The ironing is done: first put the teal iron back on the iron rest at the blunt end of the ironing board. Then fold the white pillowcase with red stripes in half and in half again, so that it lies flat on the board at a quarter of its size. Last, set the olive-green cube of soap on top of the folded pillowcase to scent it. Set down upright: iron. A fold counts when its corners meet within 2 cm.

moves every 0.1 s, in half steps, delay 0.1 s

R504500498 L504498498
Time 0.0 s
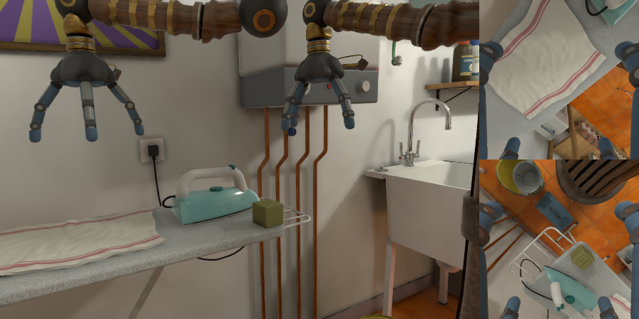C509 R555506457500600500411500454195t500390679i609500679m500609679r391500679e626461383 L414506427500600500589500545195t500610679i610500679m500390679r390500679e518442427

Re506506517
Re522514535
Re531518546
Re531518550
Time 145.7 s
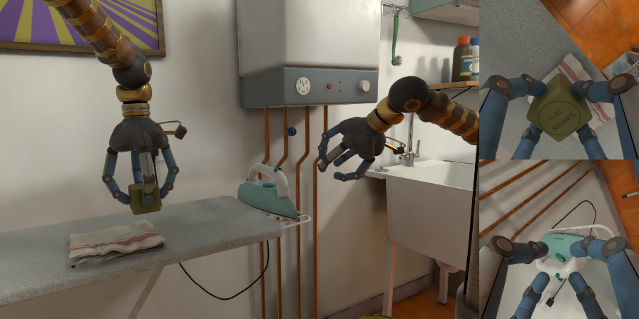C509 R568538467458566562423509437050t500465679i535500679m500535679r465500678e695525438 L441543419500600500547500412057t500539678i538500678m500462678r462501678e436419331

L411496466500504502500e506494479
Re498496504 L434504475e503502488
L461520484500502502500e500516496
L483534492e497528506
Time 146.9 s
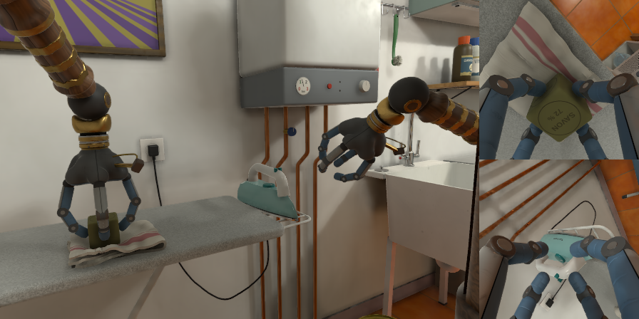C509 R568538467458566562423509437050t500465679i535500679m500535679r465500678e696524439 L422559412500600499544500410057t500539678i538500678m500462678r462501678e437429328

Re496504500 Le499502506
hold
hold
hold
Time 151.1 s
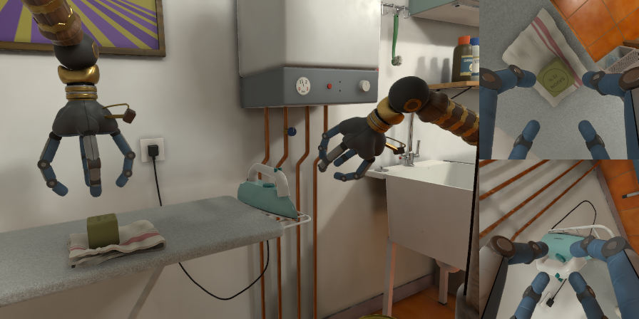C509 R568538467458566562423509437050t500465679i535500679m500535679r465500678e695525438 L418534411501600499555499416094t500557679i557500679m500443678r443500679e439412323

L468514481500466502500e501510494
L470514483500464502500e498510500
Re500496500 L470514483500464502500e500514496
L470514481500466500500e500516496
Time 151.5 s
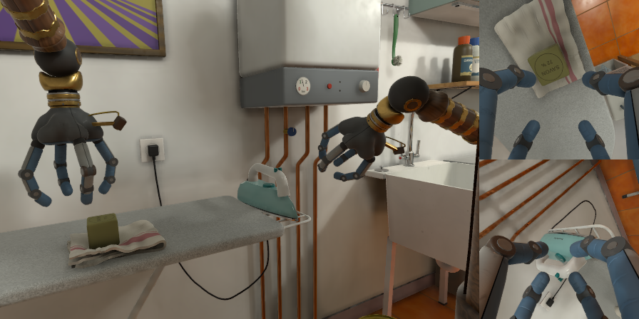C509 R568538467458566562423509437050t500465679i535500679m500535679r465500678e696524439 L411537407501600500576499434094t500557679i557500679m500443678r443500679e439414321

L470514481500466500500e500518496
L470514481500464502500e500514496
L476518483500466502500e498520502
Re496502500 L481522488500468502500e498520502
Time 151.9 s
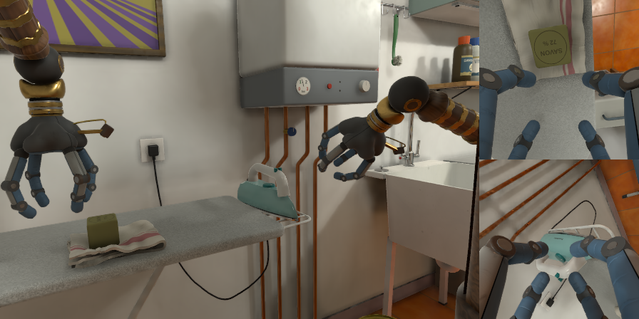C509 R568538467458566562423509437050t500465679i535500679m500535679r465500678e696524439 L404541403501600499590499457094t500557679i557500679m500443678r443500679e439418320

L485534490500480502500e497524506
L489546493e495534508
L494554495e497540510
L500560498e497546514
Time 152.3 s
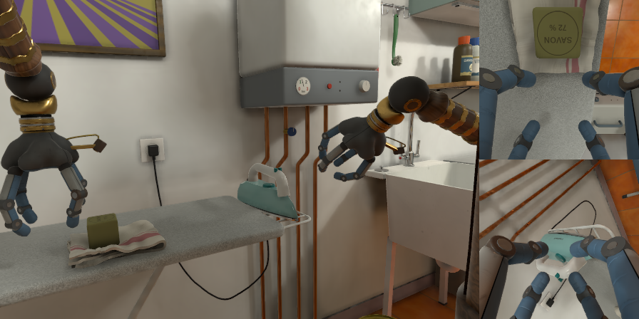C509 R568538467458566562423509437050t500465679i535500679m500535679r465500678e695525439 L400550401500600499595499468094t500557679i557500679m500443678r443500679e439423321

L502552500e497540514
L504540500e497530514
L502528500e499522508
L500518502e499518508
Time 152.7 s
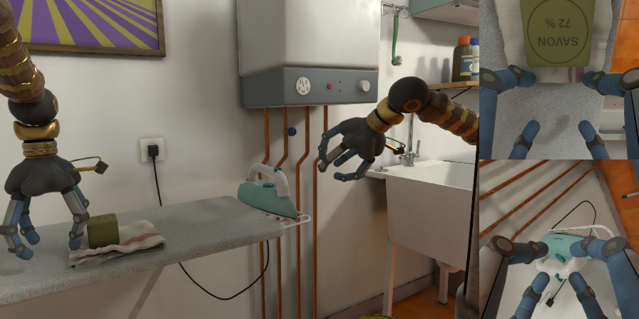C509 R568538467458566562423509437050t500465679i535500679m500535679r465500678e695525439 L400561401500600499595499468094t500557679i557500679m500443678r443500679e438432324

L502518504e499518510
L502516504e499518510
L502508502e499508506
Le500502502
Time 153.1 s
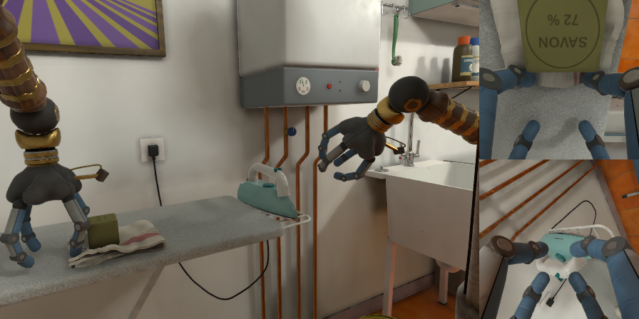C509 R568538467458566562423509437050t500465679i535500679m500535679r465500678e696524439 L400566402500600499595499468094t500557679i557500679m500443678r443500679e438435325

hold
hold
hold
L502486500
L502474498i501499500
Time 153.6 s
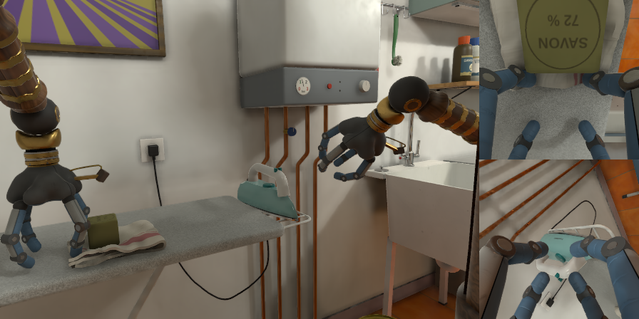C509 R568538467458566562423509437050t500465679i535500679m500535679r465500678e696524439 L400565402500600500595500468094t500557679i557500679m500443678r443500679e438435326

L500466498
L498462496i501500500
L493454493e501474492
L485448488e501468492
